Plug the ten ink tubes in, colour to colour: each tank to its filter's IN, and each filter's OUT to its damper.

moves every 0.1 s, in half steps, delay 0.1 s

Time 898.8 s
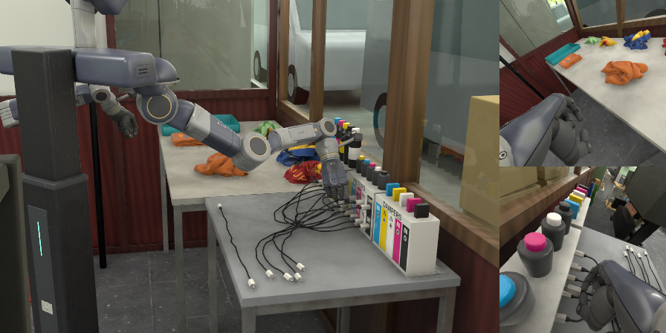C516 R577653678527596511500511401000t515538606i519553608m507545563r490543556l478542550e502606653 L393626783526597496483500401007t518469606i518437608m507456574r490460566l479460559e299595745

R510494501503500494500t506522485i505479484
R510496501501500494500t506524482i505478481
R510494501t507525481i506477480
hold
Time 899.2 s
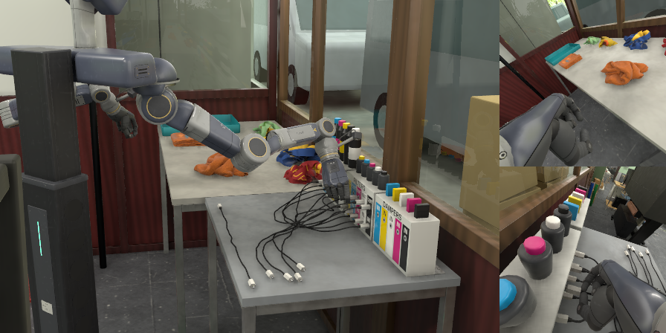C516 R578652678529595511500512401000t515539606i519553608m507545563r490543556l478542550e502607652 L393626783526597496483500401007t518469606i518437608m507456574r490460566l479460559e299595745

hold
hold
R510496501
R512496502502500496500
R516494502503500492500
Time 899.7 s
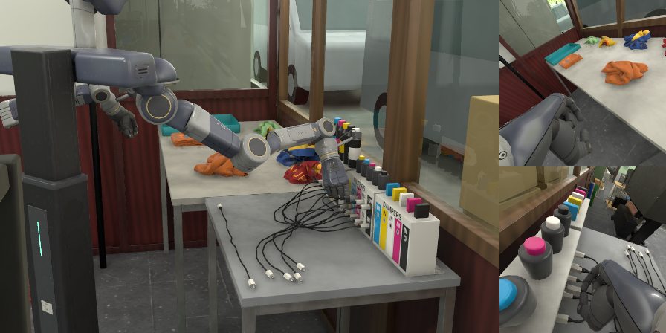C516 R578652678530595511500512401000t515539606i519553608m507545563r490543556l478542550e502607652 L393626783526597496483500401007t518469606i518437608m507456574r490460566l479460559e299595745

R518494504502500488500
R522494505502500488500
R526492505504498488500
R524494505
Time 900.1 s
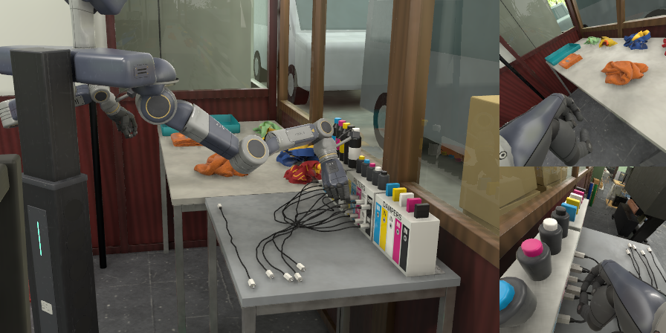C516 R579652679535593512499513401000t515539606i519553608m507545563r490543556l478542550e501608652 L392626783526597496483500401007t518469606i518437608m507456574r490460566l479460559e299595745

R525490507
R529488508
R533488508
R533488508501498494500
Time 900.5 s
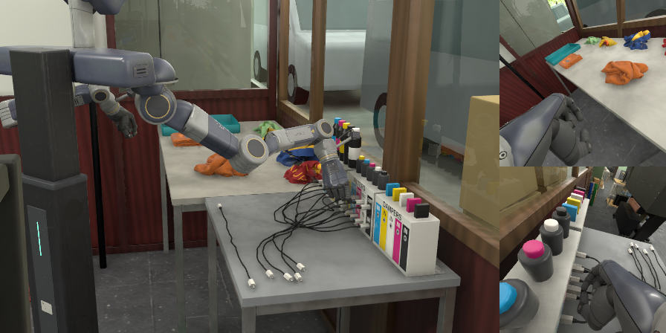C516 R579653679536593512499514401000t515540606i519554608m507545563r490543556l478542550e501608652 L392626783526597496483500401007t518469606i518437608m507456574r490460566l479460559e299595745

hold
hold
R514490500
R499492496t507523482i506475481
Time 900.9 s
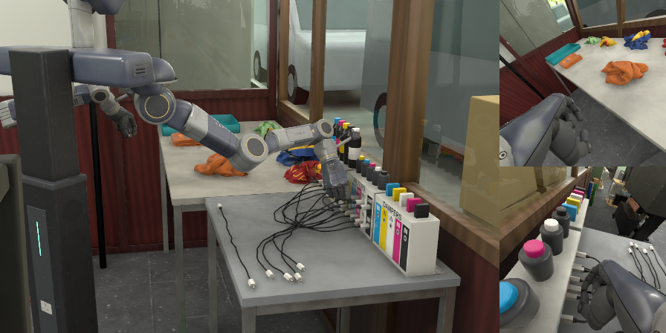C516 R579653679536592512498513401000t515541606i519555608m507545563r490543556l478542550e501607653 L392626783526597496483500401007t518469606i518437608m507456574r490460566l479460559e299595745

R495492495t505517488i504482487m500499503r500499502l500499501
Rt504503497i501496496m500499506r500499504l501499503
Rt503492500i499507500m500499510r500497507l501498507
R498492498500500500500t503491501i499509500r500498508l501499505
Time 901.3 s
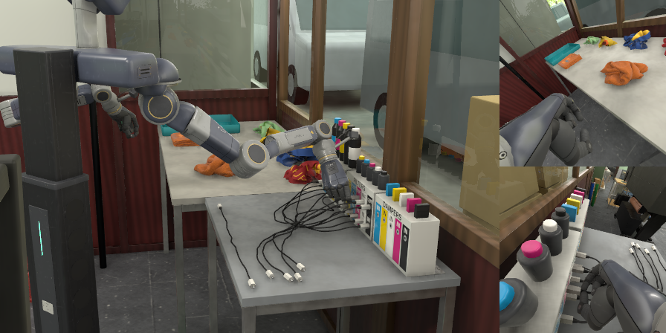C516 R579653679538592513500514401000t515540606i519554608m507544565r490542558l478541552e500610650 L394626783525597496483500401007t518469606i518437608m507456574r490460566l479460559e300595745

R498494498t502491501i499509500
Rt502493501i500504500m499500502l500500502
Rt501498500
Rt500501500i500499501m500500501r500500501l500500502
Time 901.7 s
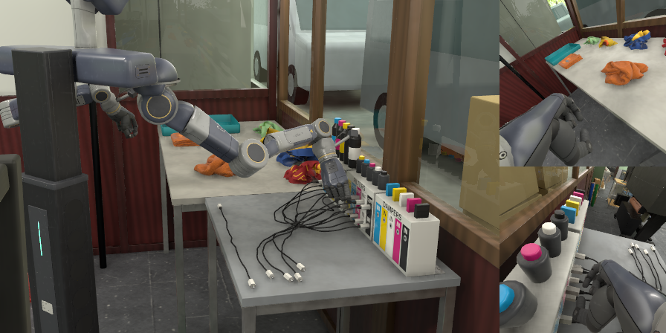C516 R579652679538592513500514401009t518530607i518564607m506544573r490540565l479540557e500610650 L393626783526597496483500401007t518469606i518437608m507456574r490460566l479460559e299595745

Rt499502500i500499500
R494496497
R482488498l501499501
R468478498500498500500
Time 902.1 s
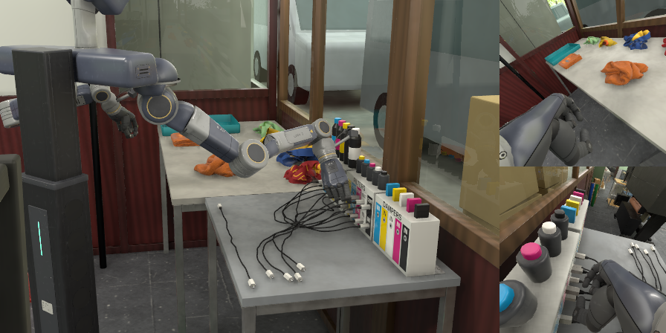C516 R579652679538592513500514401008t518530607i518563608m506543574r490540566l478540559e500610650 L393626783525597496483500401007t518469606i518437608m507456574r490460566l479460559e299595745

R449472502498484498500e484528466
R428474509498470498500e472542452
R405482518498456498500e456554448
R390490526496446498500e444558448
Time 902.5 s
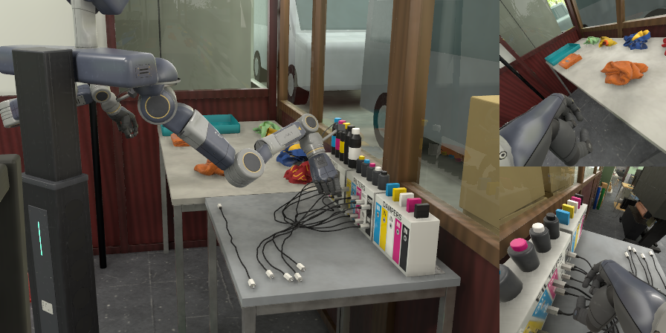C516 R568646680537591516511513402007t517531607i518563608m506543574r490540566l479539560e496617642 L393626783525597496483500401007t518469606i518437608m507456574r490460566l479460559e299595745

R383498533496444498500e439554458
R384504537497446496500e438548466
R384510539499450496500e437542474
R386514540498452498500e436538478
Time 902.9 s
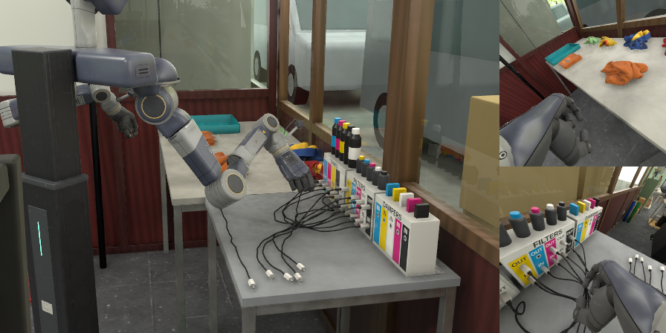C516 R543646687531591528550510414007t517531607i518563608m506543574r490540566l479539560e483629632 L393626783525597496483500401007t518469606i518437608m507456574r490460566l479460559e299595745

R388516540496452498500e436534482
R388520540496454498500e434530483
R390524540498454498500e430528483
R392528540498452498500e426524482
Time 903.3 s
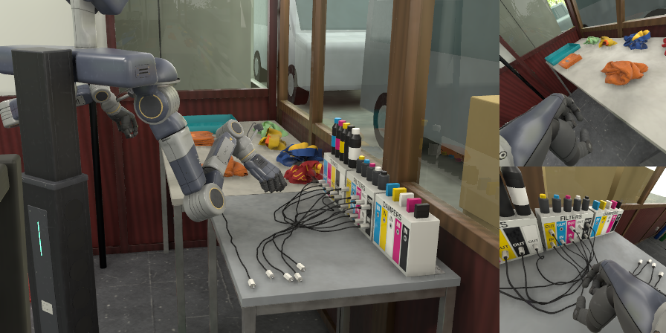C516 R518649696521591535577506437007t517531607i518563608m506543574r490540566l479539560e468636628 L393626783525597496483500401007t518469606i518437608m507456574r490460566l479460559e299595745

R400528539498452498500e440514478
R410526539498454498500e484498470
R416532538496450498500
R415540535496442498500
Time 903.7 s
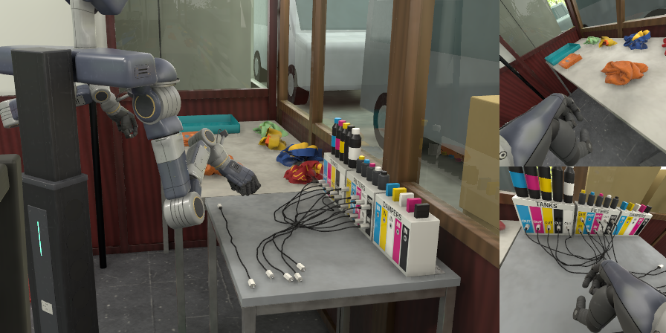C516 R496655706510591540595503468007t517531607i518563608m506543574r490540566l479539560e457639623 L393626783526597496483500401007t518469606i518437608m507456574r490460566l479460559e299595745

R426542529496444498500
R449536520498450498500
R470528512498462500500
R487520506498474500500
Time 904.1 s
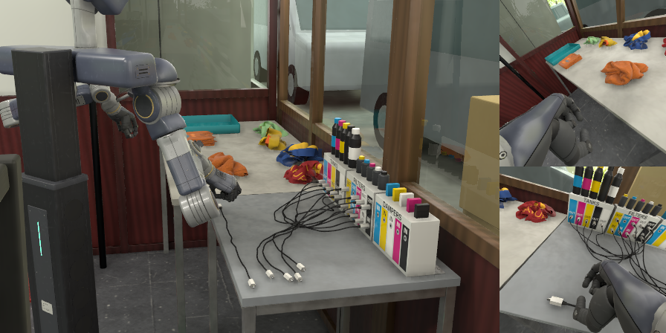C516 R480664713497592538600500508007t517531607i518563608m506543574r490540566l479539560e469633615 L393626783526597496483500401007t518469606i518437608m507456574r490460566l479460559e299595745

R496512503500484500500
R500508500500494500500
hold
hold
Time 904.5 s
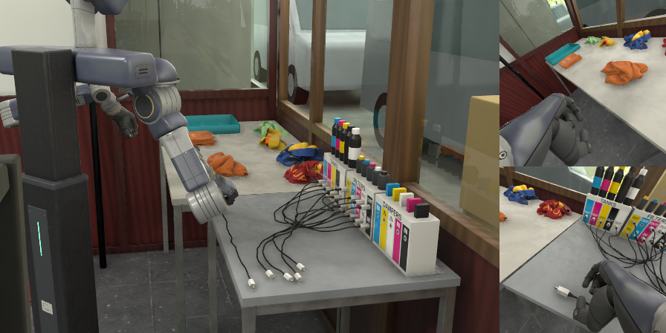C516 R479667714492593537598500521007t517531607i518563608m506543574r490540566l479539560e473630613 L393626783526597496483500401007t518469606i518437608m507456574r490460566l479460559e299595745

hold
R496514516502502500500
R492530531502504500500
R493532525500504500500
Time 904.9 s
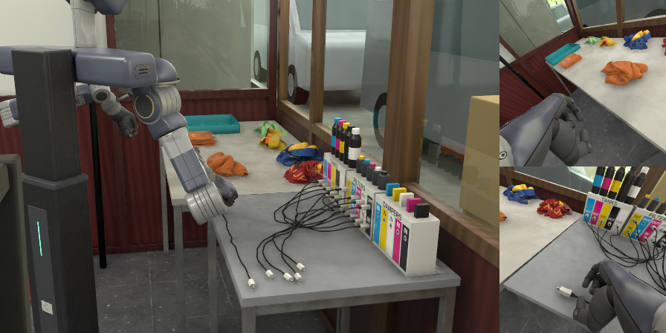C516 R478669716492592537598500520007t517531607i518563608m506543574r490540566l479539560e472631614 L393626783526597496483500401007t518469606i518437608m507456574r490460566l479460559e299595745

R497528510t500504500i500496500
R500522502i500495500
R500516498t500504500
R501510496i500495500
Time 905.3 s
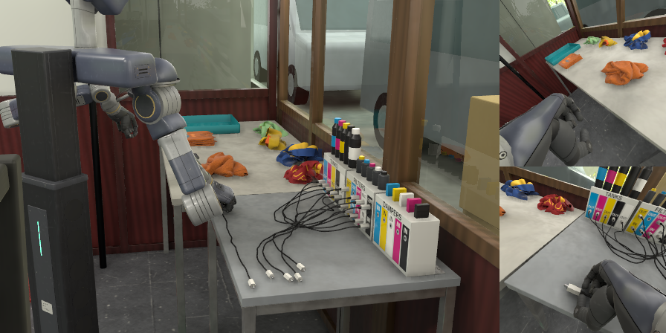C516 R477675719493593537598500518002t517534607i518559608m506543574r490540566l479539560e469634617 L393626783526597496483500401007t518469606i518437608m507456574r490460566l479460559e299595745

Rt500502500i501495500
Ri501495500
Rt500498500i500499500
Rt501508495i502492495m500500499r500501498l500500499
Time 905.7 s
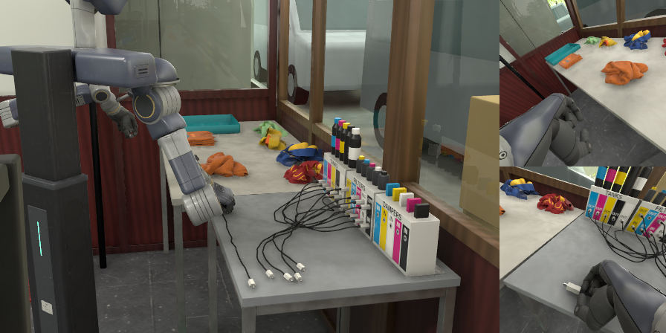C516 R477676719493592537598500518000t518535607i519556608m506543574r490540566l479539560e469633617 L393626783526597496483500401007t518469606i518437608m507456574r490460566l479460559e299595745

Rt502518489i504484488m500500497r500500497l500500497
Rt503524483i505479483l501500497
Rt502520487i503482487m500500497r500500497
R500496498t502515491i503486491m500500497r500500497l501501497
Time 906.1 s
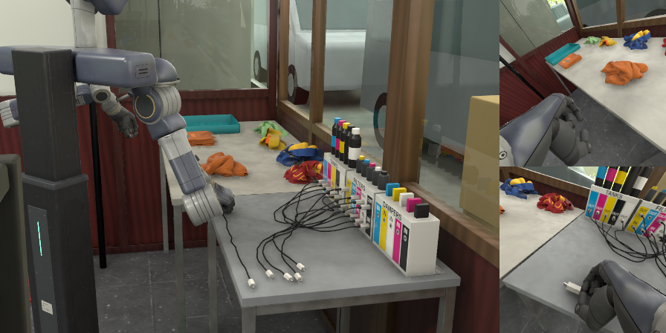C516 R477676719493593537598500518000t518538605i519553606m507544571r490540563l479539557e469633617 L393626783526597496483500401007t518469606i518437608m507456574r490460566l479460559e299595745

R504480499t501511494i502489494m500500497
R510460497500506500500t501510495i502490495m500500497r500500497l500500498
R527440493502522500500t501511494i502489494m500500497r500501497l500500498
R540426487502538502500
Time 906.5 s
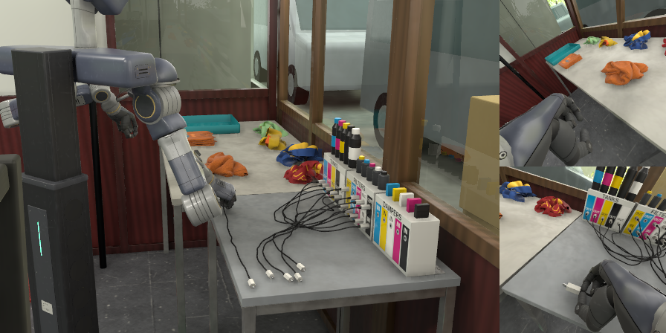C516 R479670719494593537599500514000t518537606i519553607m507544568r490540560l479539554e469634618 L393626783526597496483500401007t518469606i518437608m507456574r490460566l479460559e299595745

R553430481501546504500t502513493i503488493m500500497r500501497l500501498
R562442474501546504500t502515491i503485491m500500497e443528547
R573450467502546502500t502519488i504483488r500501498e490510543
R590454459502550502500t503521486i505481486m500501498l500501499e538494537
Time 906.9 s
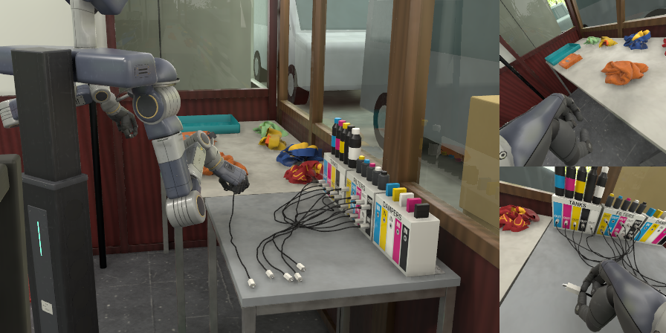C516 R490657715503592539599503485000t518537606i519553607m507544565r490541557l479540552e457640626 L393626783526597496483500401007t518469606i518437608m507456574r490460566l479460559e299595745

R605458455504554502500t503519488i504482488r500501499e556486535
R613466452503554504500t502515491i503486491m500501498r499501498l500501499e561480530
R615474452503554504500t501512494i502489494m500501499l500501499e563474524
R615482450502554502500r499501499e562470520
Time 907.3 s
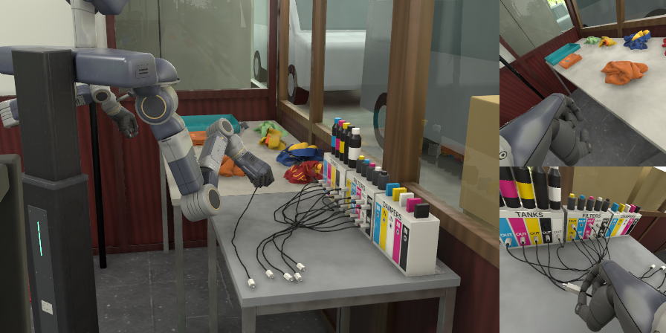C516 R515648705517592536583507445000t518537606i519552607m507545562r490542556l478541551e467638634 L393626783526597496483500401007t518469606i518437608m507456574r490460566l479460559e299595745

R615490450502554502500i502488493r500501500e560468520
R617498453502554502500e557464524
R619504457501556504500t502513493i502488492m500500501e559460530
R618508461503560504500t503516491i503485490e559454540
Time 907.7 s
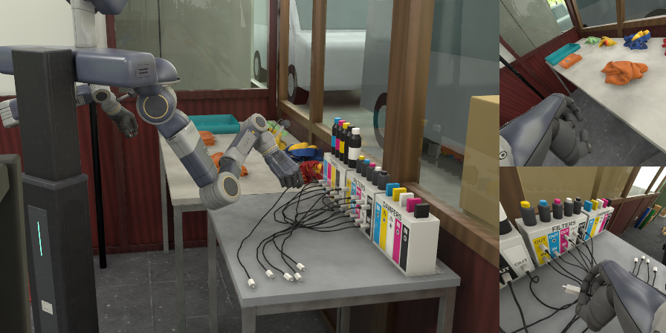C516 R541647694527592528554509416000t517537606i520552608m507545562r490543555l478542550e480631638 L393626783526597496483500401007t518469606i518437608m507456574r490460566l479460559e299595745

R609512466504560502500t503519488i503483487e556448548
R586516477502552502500t503521486i504481485e546450548
R562516486500540502500t504523484i505479483
R541512493500524500500t505525482i506477481
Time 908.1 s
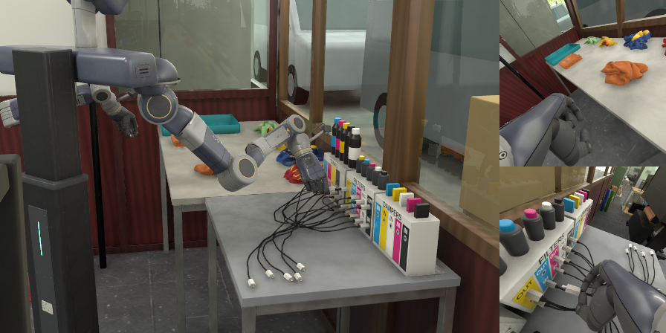C516 R563650688534593517515512402000t517538606i519552608m507545563r490543555l478542550e492620648 L393626783525597496483500401007t518469606i518437608m507456574r490460566l479460559e299595745

R527508497500512500500
R514506498t504523484i505479484
R506502499t504519487i504482487m500500499r500501499
Rt503515491i503486491m500500498l500501499
